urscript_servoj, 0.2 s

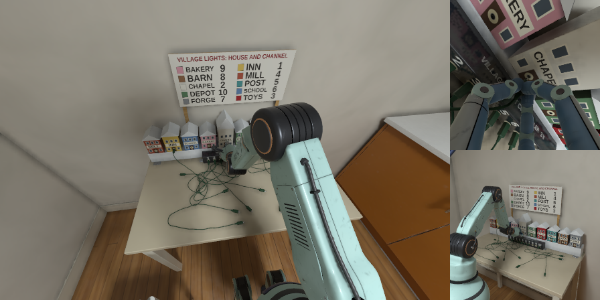R joints -12 39 109 15 -42 52, 657 102 906, 90 2 -43, 24 -86 45, 2, tips 0 -11 146, 2 1 142, -9 10 146. Torso joints 253. Base. Camera 54 198 1503, 69 -10 -71, -14 -99 0
servoj([-0.2020, 0.6830, 1.9075, 0.2534, -0.7378, 0.9015])
rq_move(252)
set_thumb([0.000, -0.011, 0.146])
set_index([0.002, 0.001, 0.142])
set_middle([-0.009, 0.010, 0.146])
set_torso([0.253])
set_base([0.000, 0.000, 0.0000])

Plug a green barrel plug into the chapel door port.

servoj([-0.1982, 0.6938, 1.8781, 0.2519, -0.7210, 0.8987])
rq_move(255)
set_thumb([0.000, 0.005, 0.138])
set_index([-0.008, -0.004, 0.135])
set_middle([0.009, -0.005, 0.133])
